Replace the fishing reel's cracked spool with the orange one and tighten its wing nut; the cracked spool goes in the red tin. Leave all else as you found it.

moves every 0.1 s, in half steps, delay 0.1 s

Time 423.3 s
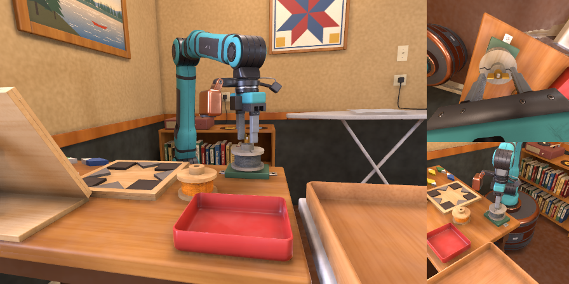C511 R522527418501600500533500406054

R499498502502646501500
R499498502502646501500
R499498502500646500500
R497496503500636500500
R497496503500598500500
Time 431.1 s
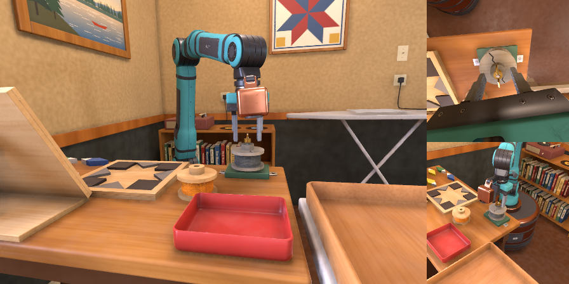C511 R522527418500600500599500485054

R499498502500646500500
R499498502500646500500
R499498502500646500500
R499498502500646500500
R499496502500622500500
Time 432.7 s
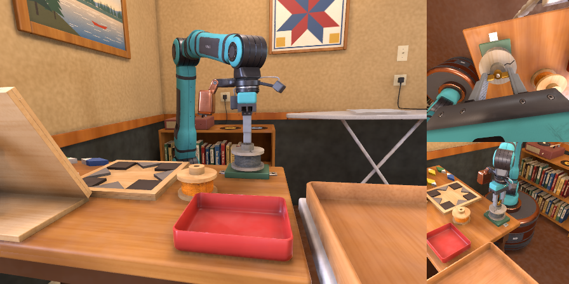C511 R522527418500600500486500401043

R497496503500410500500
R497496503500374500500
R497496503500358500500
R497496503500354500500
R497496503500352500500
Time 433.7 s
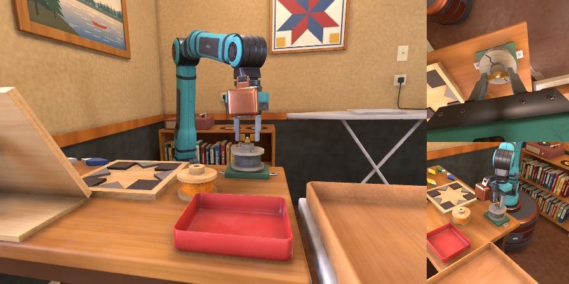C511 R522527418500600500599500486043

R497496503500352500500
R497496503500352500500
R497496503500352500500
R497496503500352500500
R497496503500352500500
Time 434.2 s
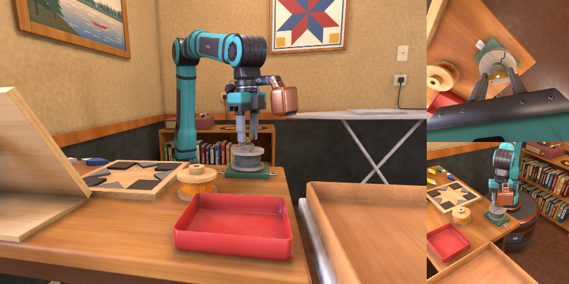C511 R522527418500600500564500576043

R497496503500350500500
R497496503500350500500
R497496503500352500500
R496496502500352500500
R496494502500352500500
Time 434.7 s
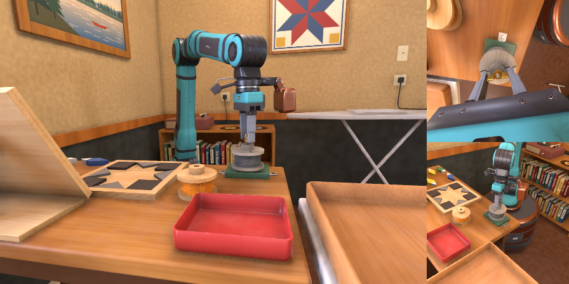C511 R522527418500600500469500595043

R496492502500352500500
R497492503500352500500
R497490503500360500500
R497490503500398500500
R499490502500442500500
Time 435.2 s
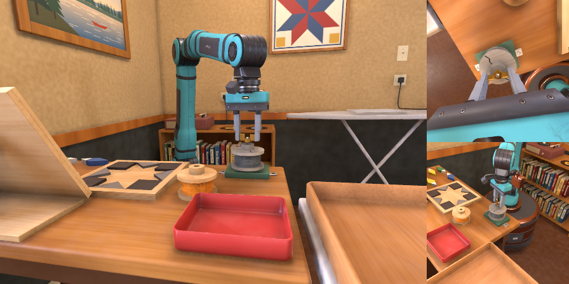C511 R522527418500600500403500524043

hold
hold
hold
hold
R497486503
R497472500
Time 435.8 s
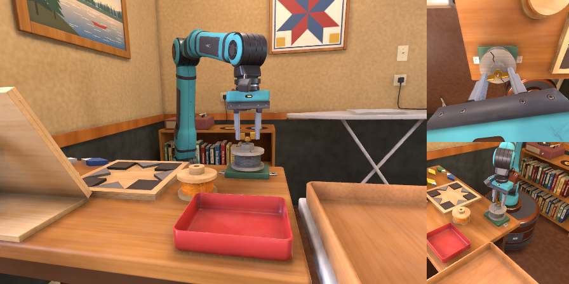C511 R522526418500600500400500499043

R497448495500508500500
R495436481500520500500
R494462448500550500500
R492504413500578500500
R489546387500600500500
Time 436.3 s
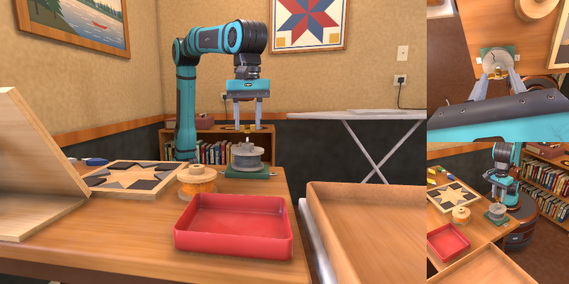C511 R522518415500600500400500508044

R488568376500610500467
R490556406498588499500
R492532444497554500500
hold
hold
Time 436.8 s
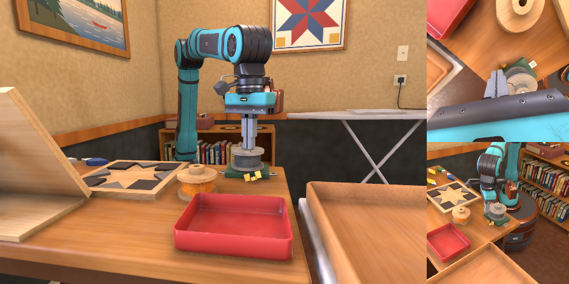C511 R520528395500600501424499565000

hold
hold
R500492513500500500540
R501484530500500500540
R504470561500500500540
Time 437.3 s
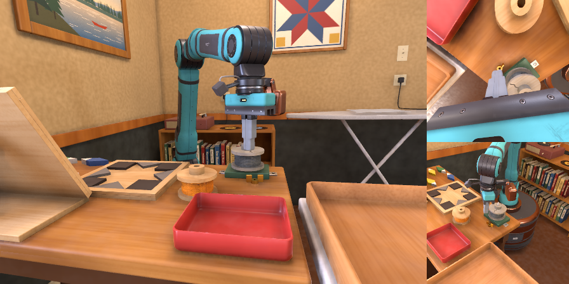C511 R520528395499600500426500567008

R504460589500500500527
R507458614
R509468621
R506510593
R504552555
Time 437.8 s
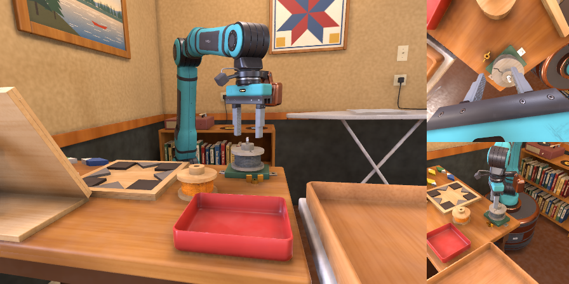C511 R522522411499600500426500567056

R501570521
R499560507
R498532506
R497512503
hold
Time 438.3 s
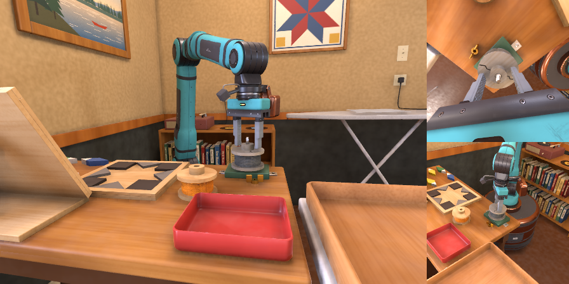C511 R522532418499600500426499567056

hold
R499498502500500500460
R497498503500500500460
R497498503500500500460
R497498503500500500490
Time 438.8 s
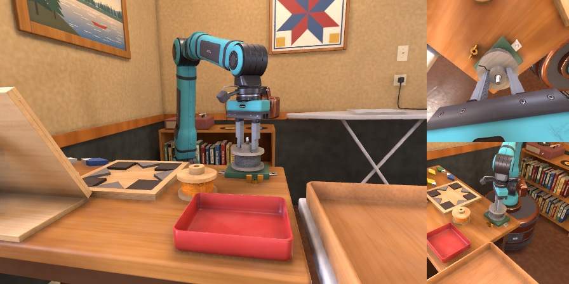C511 R522532418499600500426499567035

R499496502500500500490
R499484502500500500490
R499470502
R499440502
R499416502
R499396502
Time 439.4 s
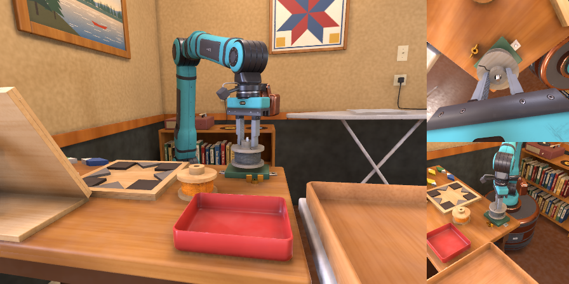C511 R522529418499600500426499567035

R497386500
R497376495
R494370482
R487392450
R480426414
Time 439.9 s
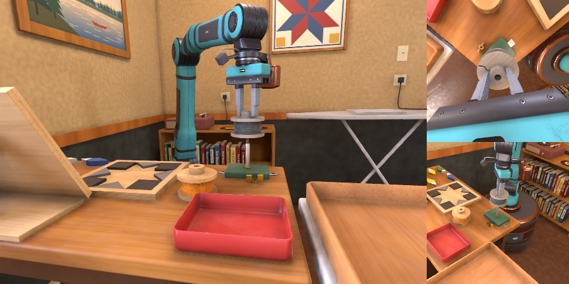C511 R522507417499600500426499567035

R475474383
R472508368
R468528362
R468536362
R468538362
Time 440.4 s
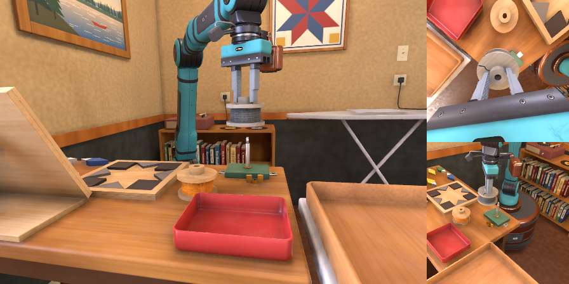C511 R518500396499600501426499567035

R468538362
R468538362
R468538362
R468540362
R470542364
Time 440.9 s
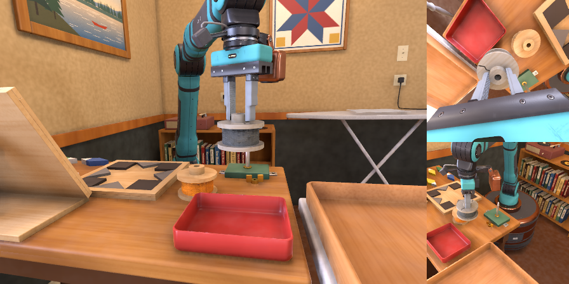C511 R512508368499600501426499567035

R474550380
R478560401
R486558439
R491548470
R495528491
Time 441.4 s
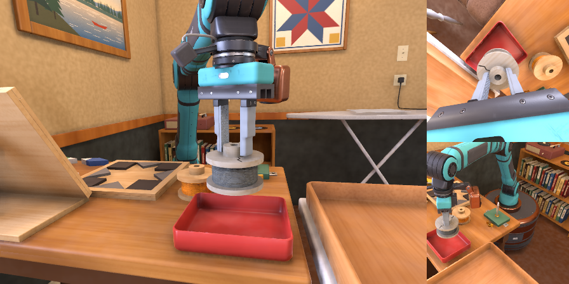C511 R508519345499600501426499567035

hold
hold
hold
hold
R499504502
R499516502
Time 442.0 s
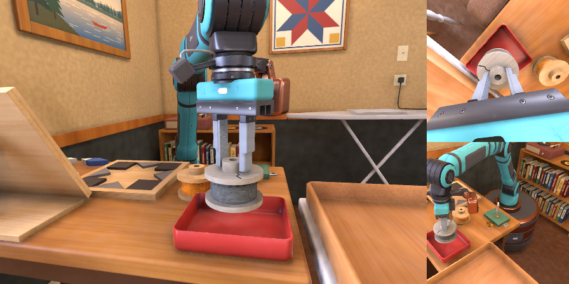C511 R507523343499600500426499567035

R497536503
R497552503
R497558503
R499552502
R499538502
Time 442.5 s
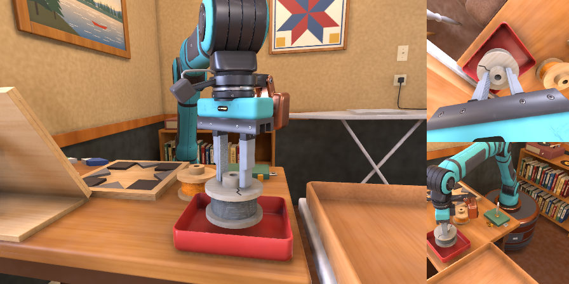C511 R507531344499600500426499567035

R497524503
R497512503
hold
hold
R499498502
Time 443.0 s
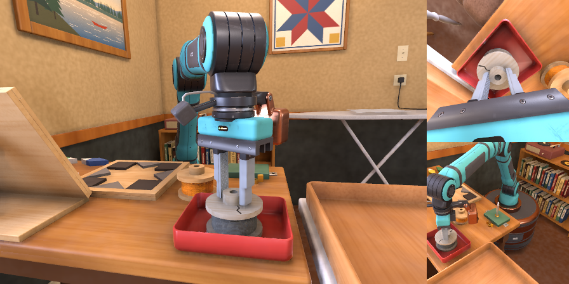C511 R507537344499600500426500567035

hold
hold
R499500502500500500520
hold
hold
hold
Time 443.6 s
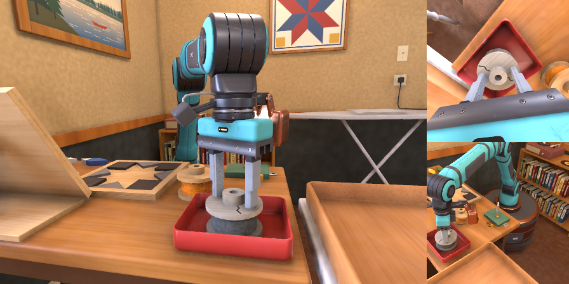C511 R507537343499600500426499567055

R497490503
R497480503
R497458503500502500500
R498432506500506500500
R492410519500522500500
R481400542500546500500
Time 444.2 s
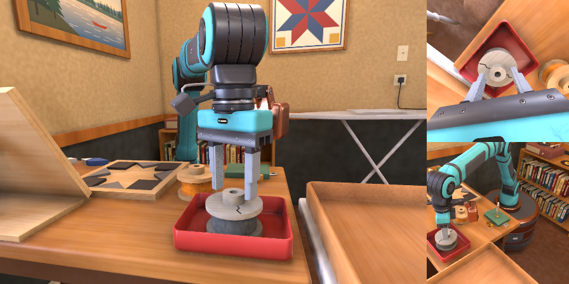C511 R507533344499600500426499567055

R468410570498568499500
R455438595498582499500
R447464614500586500500
R445484623500588500500
R444494627500588500500
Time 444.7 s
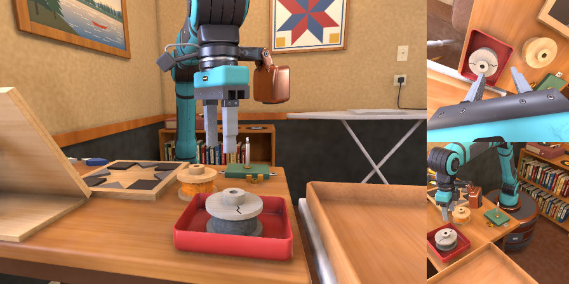C511 R501518357500600500461500592055

R444500627500588500500
R448516616500582500500
R458538595500572500500
R469552565500556500500
R482550537500534500500
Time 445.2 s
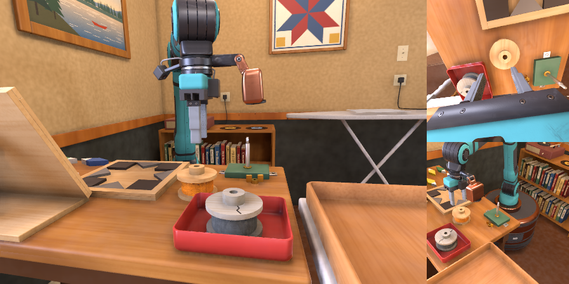C511 R491519380500600500518500598055

R492534519
R498518509
R499506504500502500500
hold
hold
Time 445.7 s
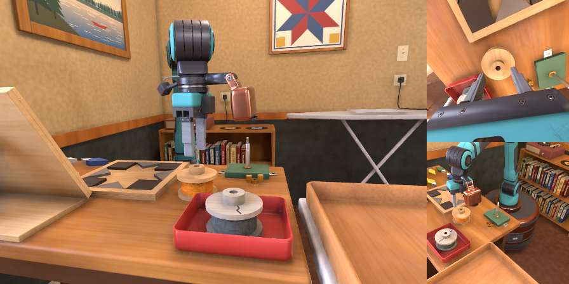C511 R489527385500600500533500595055

hold
R499508502
R500520503
R500542503
R500554503
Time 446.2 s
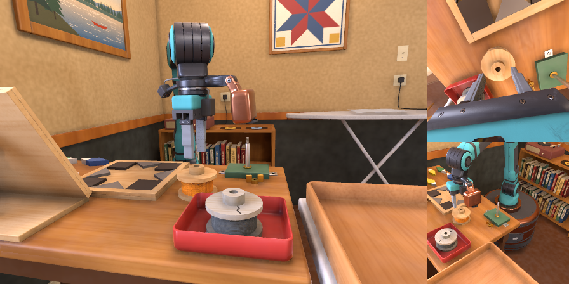C511 R489529385500600500533500594055

R499554502
R499542502
hold
hold
hold
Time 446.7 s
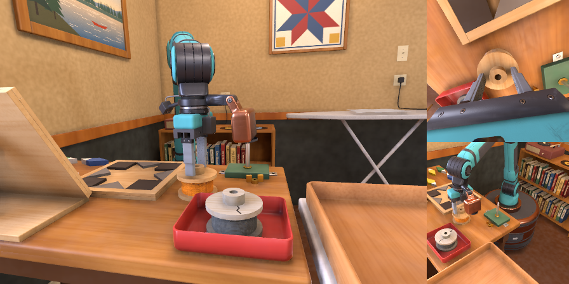C511 R489538385500600500533500594055

R499498502
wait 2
R500498503500500500460
R500498503500500500460
R500498503500500500460
R499498502500500500465
hold
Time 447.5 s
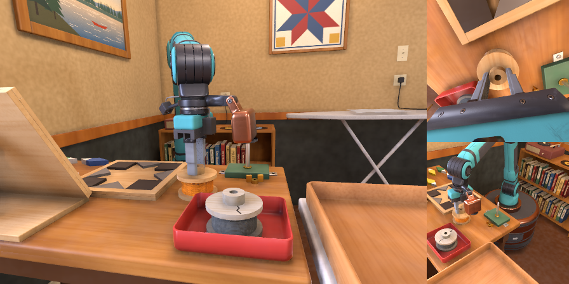C511 R489538385500600500533500594035

hold
R499490502
R499478502
R500450503500502500500
R500416503500508500500
R508386509500524500500
R516366518500548500500
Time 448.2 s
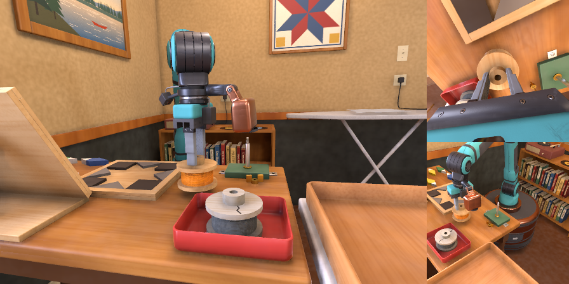C511 R489530385499600500535500594035

R535366536500570500500
R552376556498584499500
R573400576498590499500
R588428591498590499500
R598452602500592500500
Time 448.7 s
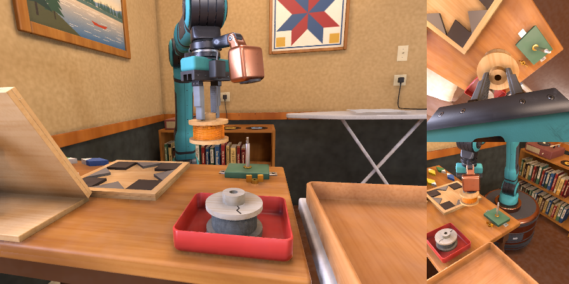C511 R498507394500600500575500566035

R604470607500592500500
R602486605501588498500
R595502599501578498500
R573516578501562498500
R546528551500540500500
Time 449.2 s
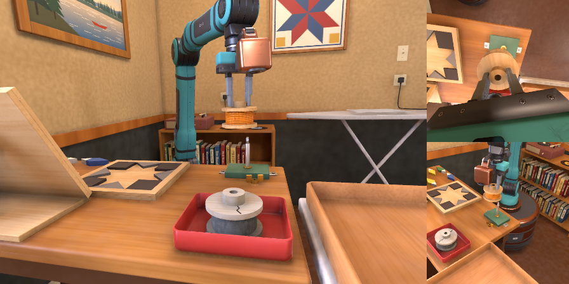C511 R518503414500600500599500512035

R521526525
R508520509
hold
hold
hold
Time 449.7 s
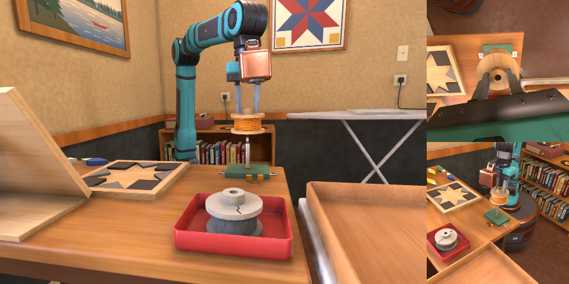C511 R522508418500600500600500499035

hold
R496508502
R496522502
R496536502
R497544500
R499540502
R499534502
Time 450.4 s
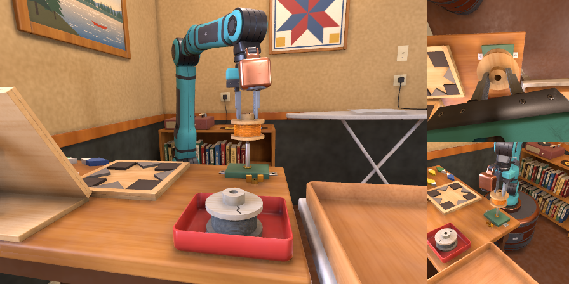C511 R522512418500600500600500499035

R499520502
R497508503
hold
hold
hold
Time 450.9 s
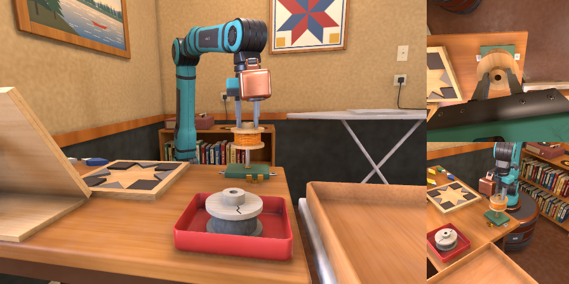C511 R522517418500600500600500499035

R499506502
R499518502
R499538502
R499554502
R499562502
R499562502
